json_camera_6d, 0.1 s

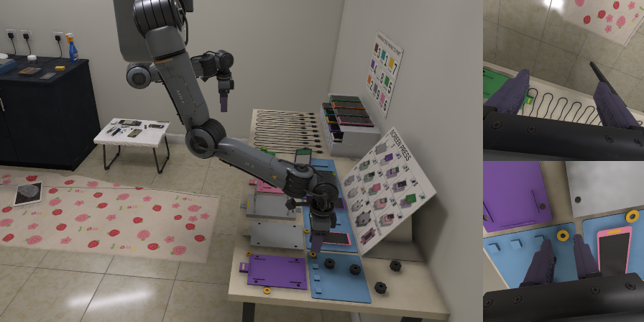R 223 251 1092, -3 86 51, 8 -51 86, 31. L -83 -257 1652, -3 86 52, -10 -52 85, 94. Base. Camera 828, 3 -86 -52
{"right": {"position": [0.223, 0.251, 1.092], "rotation": [-0.996, -0.067, 0.056, 0.082, -0.510, 0.856], "gripper": 0.031}, "left": {"position": [-0.083, -0.257, 1.652], "rotation": [-0.995, 0.021, -0.100, -0.096, -0.516, 0.851], "gripper": 0.094}, "base": [0.000, 0.000, 0.000]}

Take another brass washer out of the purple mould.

{"right": {"position": [0.221, 0.242, 1.086], "rotation": [-0.996, -0.067, 0.056, 0.082, -0.510, 0.856], "gripper": 0.044}, "left": {"position": [-0.083, -0.257, 1.652], "rotation": [-0.995, 0.021, -0.100, -0.096, -0.516, 0.851], "gripper": 0.094}, "base": [0.000, 0.000, 0.000]}
